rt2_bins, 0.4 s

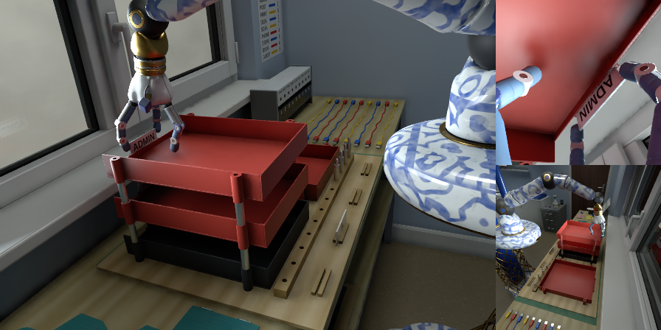R 690 168 229, 20 -2 -98, 98 0 20, 97, tips 0 -53 147, 52 28 147, -51 27 147. Base. Camera 152 784 519, 41 -81 -42, -90 -42 -8

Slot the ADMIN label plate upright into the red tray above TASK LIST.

0 128 128 128 128 128 128 52 128 121 128 134 132 128 122 131 128 128 128 128
